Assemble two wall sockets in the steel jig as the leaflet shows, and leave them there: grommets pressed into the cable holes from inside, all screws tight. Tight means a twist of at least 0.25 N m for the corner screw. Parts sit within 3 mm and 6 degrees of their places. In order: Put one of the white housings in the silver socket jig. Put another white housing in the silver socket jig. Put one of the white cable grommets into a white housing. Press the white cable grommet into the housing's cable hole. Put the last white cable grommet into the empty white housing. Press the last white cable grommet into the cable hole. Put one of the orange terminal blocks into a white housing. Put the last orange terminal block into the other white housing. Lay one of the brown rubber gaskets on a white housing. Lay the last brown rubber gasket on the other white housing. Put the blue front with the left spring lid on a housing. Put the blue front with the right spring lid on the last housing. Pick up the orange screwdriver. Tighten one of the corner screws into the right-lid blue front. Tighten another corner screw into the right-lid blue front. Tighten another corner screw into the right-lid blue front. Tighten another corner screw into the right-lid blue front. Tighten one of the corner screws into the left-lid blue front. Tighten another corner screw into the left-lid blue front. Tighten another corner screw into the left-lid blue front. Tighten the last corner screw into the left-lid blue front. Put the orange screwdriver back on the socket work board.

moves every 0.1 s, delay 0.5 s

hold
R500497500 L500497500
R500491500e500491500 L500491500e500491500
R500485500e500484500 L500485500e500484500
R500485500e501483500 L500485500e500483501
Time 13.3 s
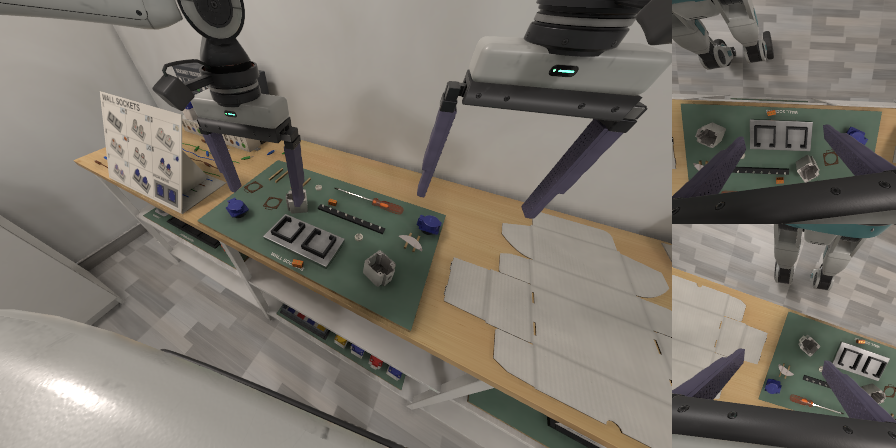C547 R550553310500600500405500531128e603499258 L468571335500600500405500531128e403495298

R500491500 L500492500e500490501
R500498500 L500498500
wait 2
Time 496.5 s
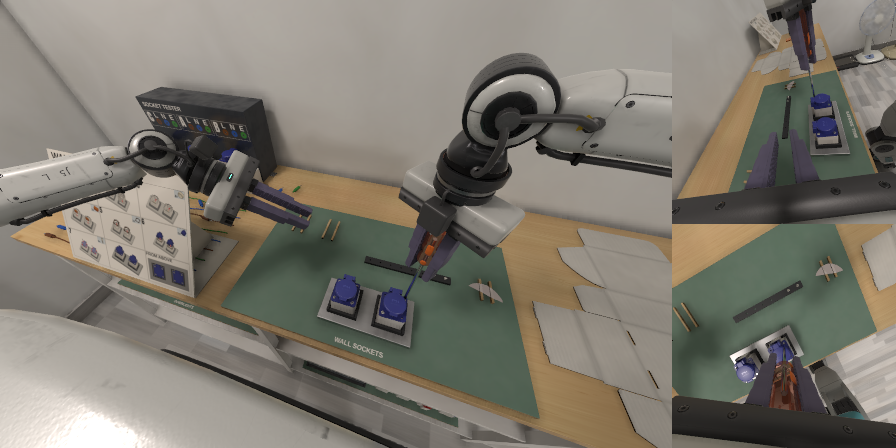C547 R538585302500600500567500426025e604518266 L488584331584555500487519403020e375545282

R500500500500444500500
R500500500500444500500
R500500500500444500500
R500500501500445500500
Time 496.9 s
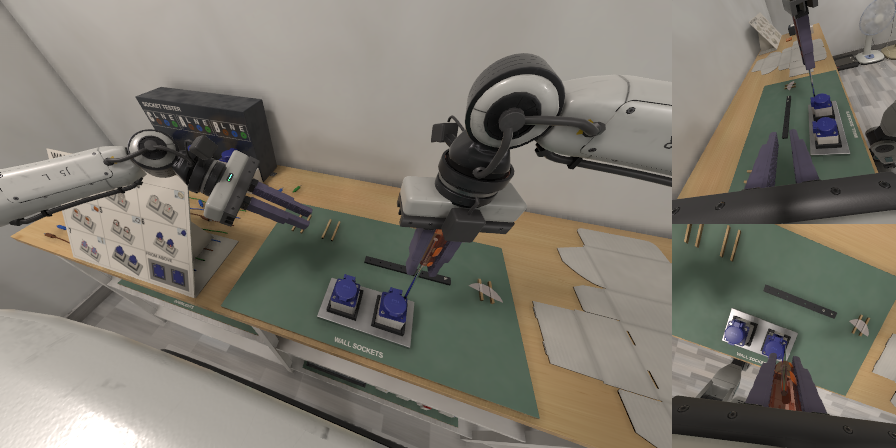C547 R538585302500600500600500500025e605522266 L488584331584555500487519403020e375545282

R501500501500445500500
R501500501500444500500
R500500500500444500500
R500500501500448500500e499502501
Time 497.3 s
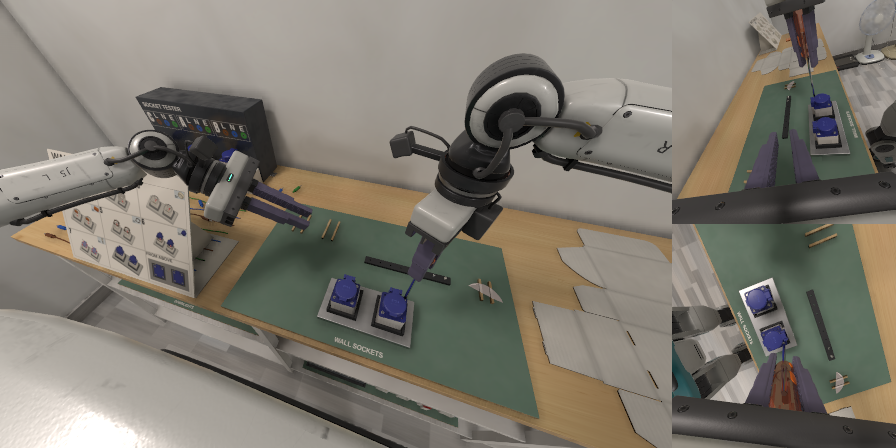C547 R539585302500600500566500575025e605524267 L488584331584555500487519403020e375545282

R500504500500467500500
R500507500500492500500
R500506500500521500500
R500506500499543500500
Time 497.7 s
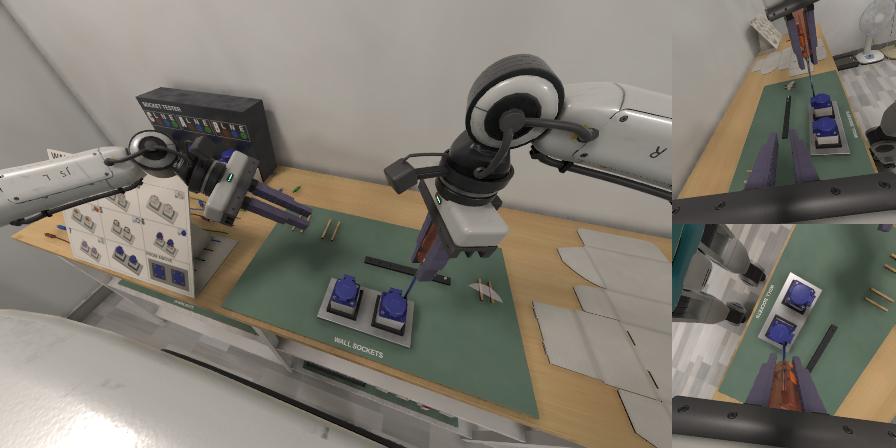C547 R539585302500600500488500599025e605527267 L488584331584555500487519403020e375545282

R501506500499553500500
R501507500499555501500
R501507500499556501500
R501507500499556500500e503496497
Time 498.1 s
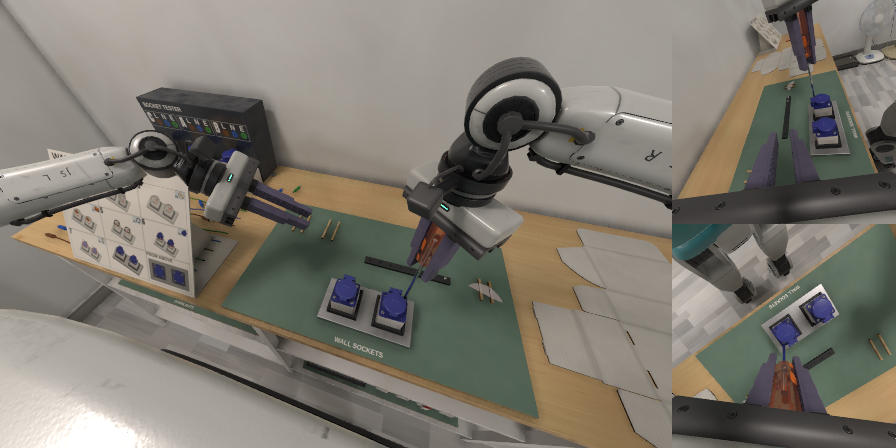C547 R539586302500600500456500590025e605528268 L488584331584555500487519403020e375545282

R500507500499556500500e503495497
R500507500499556500500e502497498
R500507500499555500500e502497498
R500507500499555500500
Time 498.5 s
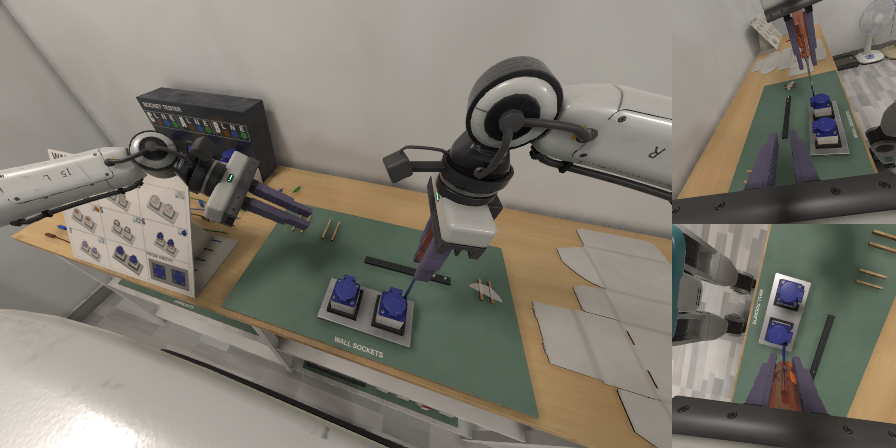C547 R539586302499600499529501596025e605527267 L488584331584555500487519403020e375545282

R500507500500556500500
R500507500500556500500
R500507500499556500500
R500507501499556500500
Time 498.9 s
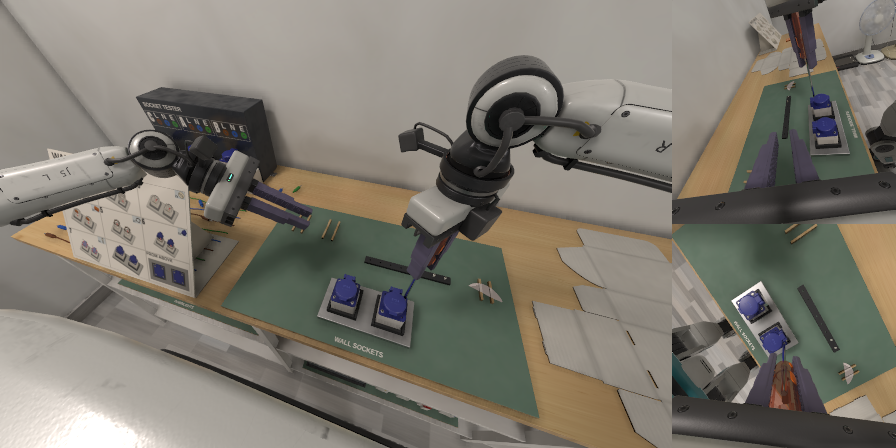C547 R539586302499600499590501544025e605524267 L488584331584555500487519403020e375545282

R500507500499556500500
R500506500500552500500
R499503500500533499500
R498500500500510499500
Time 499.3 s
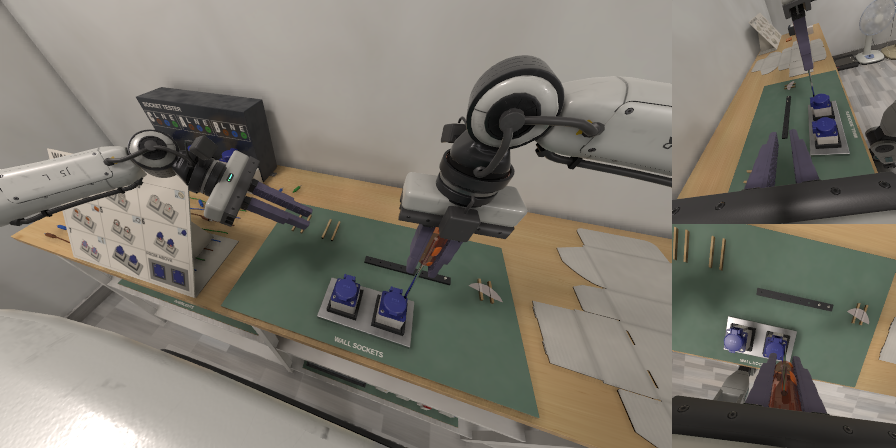C547 R539586302499600499594501466025e605522266 L488584331584555500487519403020e375545282

R499499500501479500500
R500499499501457501500e502502499
R500504499500464500500
R500508500500481500500
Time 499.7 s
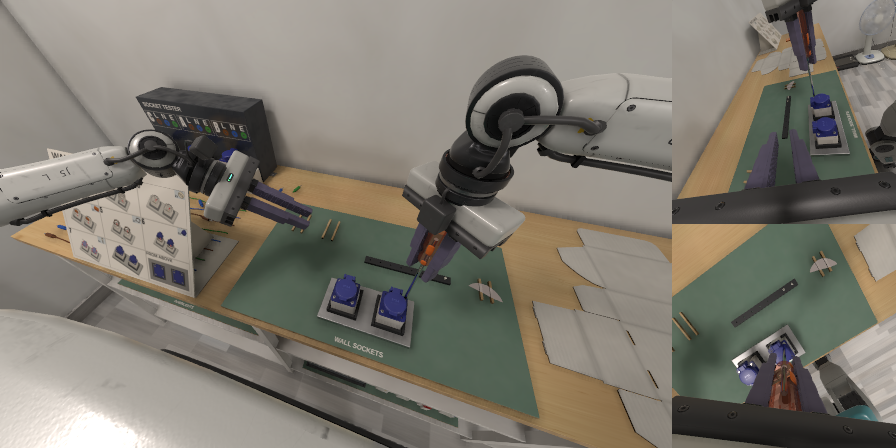C547 R539586302499600499546500411025e605519266 L488584331584555500487519403020e375545282

R500508500500492500500
hold
hold
hold
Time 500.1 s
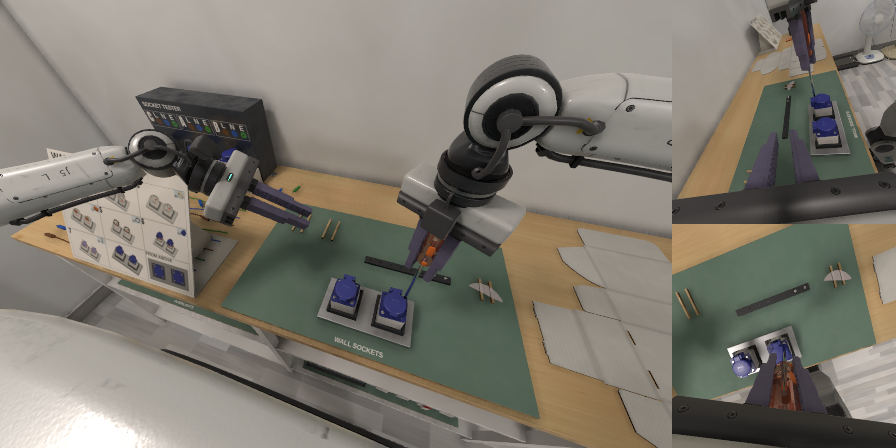C547 R538586302500600500574500432025e604519266 L488584331584555500487519403020e375545282

R500508500500508501500
R500508501500515501500
R500508501500515501500
R500508500500512500500
R500508500500510500500
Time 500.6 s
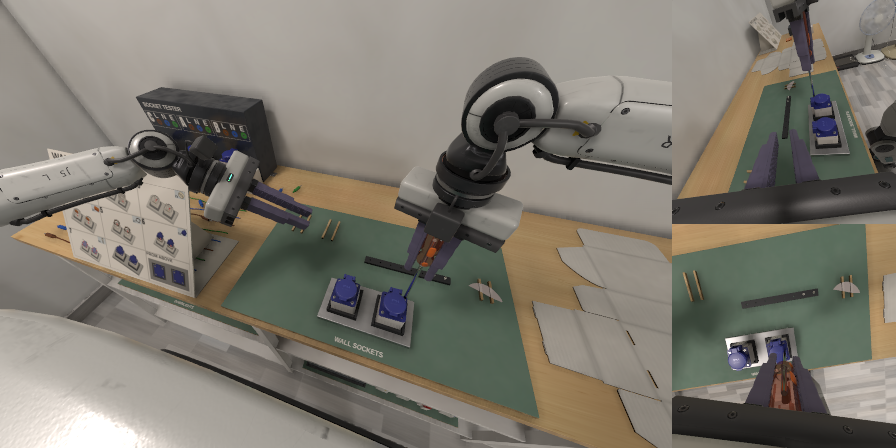C547 R538586302500600500581500441025e604520267 L488584331584555500487519403020e375545282

R500509501500510501500
R500509501500510501500
R500509501500511500500
R500508500500510500500
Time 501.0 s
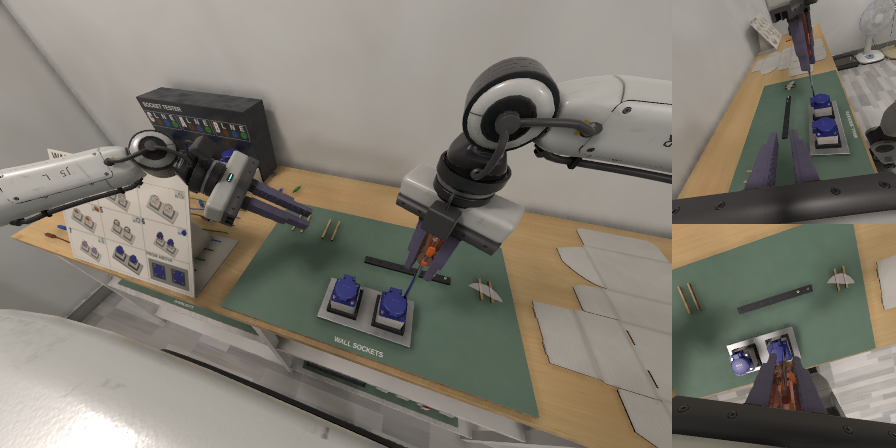C547 R538586302500600500571500430025e605520266 L488584331584555500487519403020e375545282

R500508500500510501500
R500509500500514501500
R500508501500517500500
R500508501500519500500
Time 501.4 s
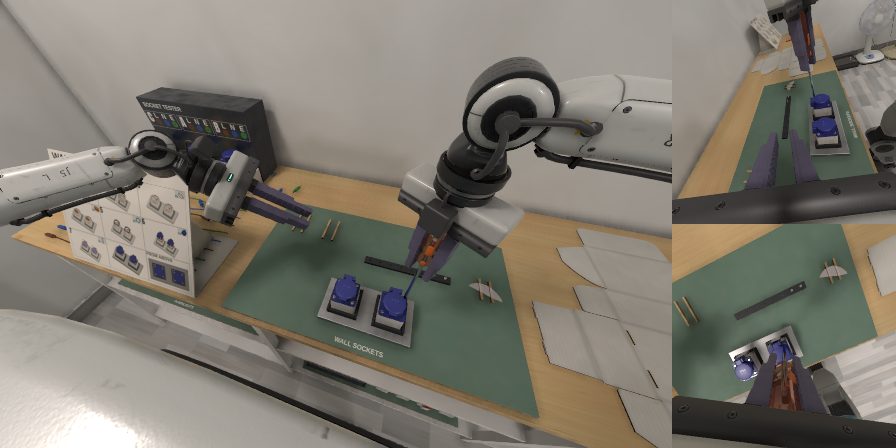C547 R538586302500600500562500421025e605519266 L488584331584555500487519403020e375545282

R500508501500521501500
R500508500500515501500
hold
hold
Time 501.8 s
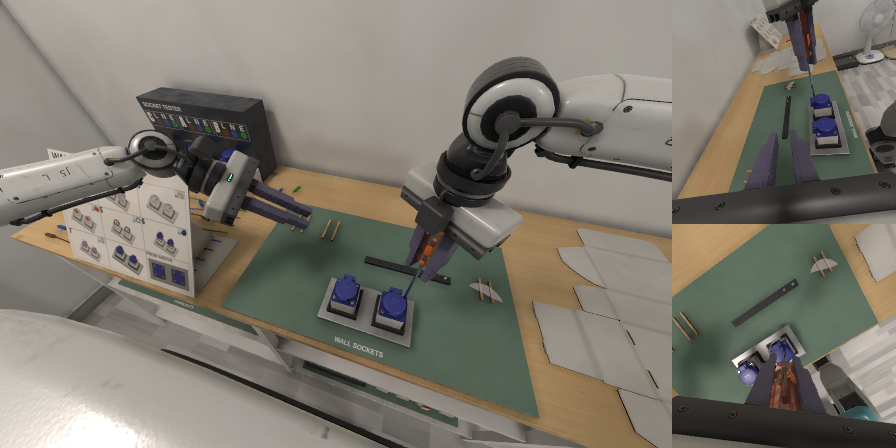C547 R538586302500600500549500413025e604519266 L488584331584555500487519403020e375545282

hold
R500493501
R501480501500498500500
R504475504500483500500
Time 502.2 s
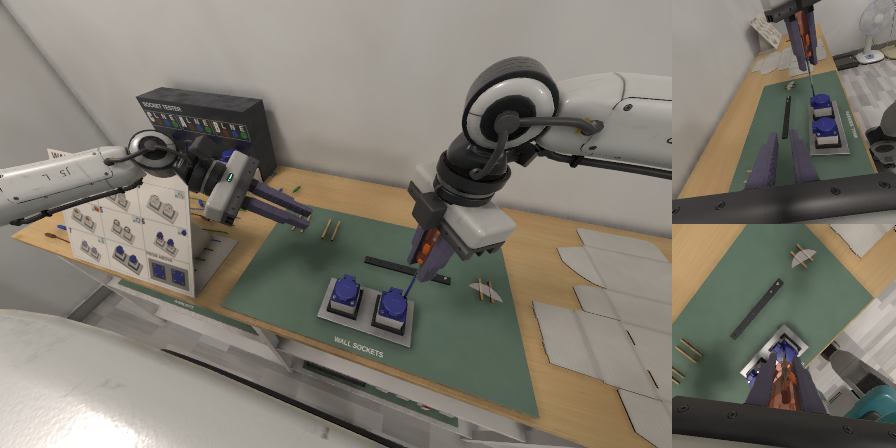C547 R538586302500600500526500403025e604518266 L488584331584555500487519403020e375545282

R508481506500466500500
R511491509500455500500
R512498510500449500500
R512501510500446500500
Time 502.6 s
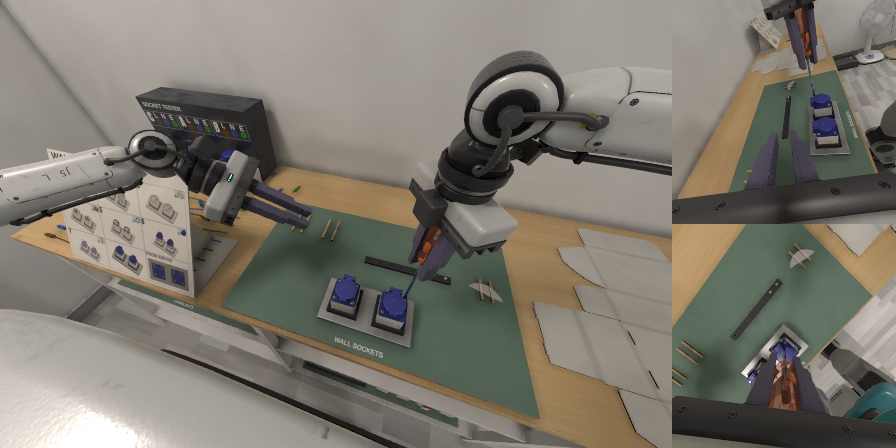C547 R538583302500600500526500403025e604517265 L488584331584555500487519403020e375545282

R512501510501446500500
R513501510501446500500
R513500510500445500500e503505499
R512500511500445500500e502503499
